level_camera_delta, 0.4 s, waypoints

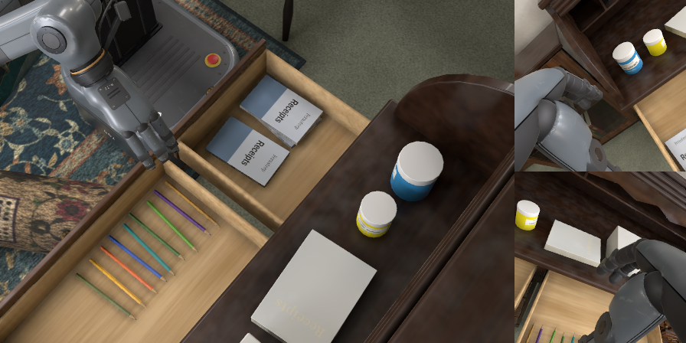R -183 1022 532, 12 99 4, 61 -4 -79, 89, tips 17 -5 124, 28 100 125, 6 101 125, -17 100 121. L 75 977 847, 0 100 0, -77 0 64, 96, tips 17 13 122, 29 -106 123, 6 -107 125, -18 -107 121. Camera 1417, -1 91 41, 100 1 0

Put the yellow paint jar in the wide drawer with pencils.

R634549474507537477501t500498500i500500500m500500500r500500500 L500500500
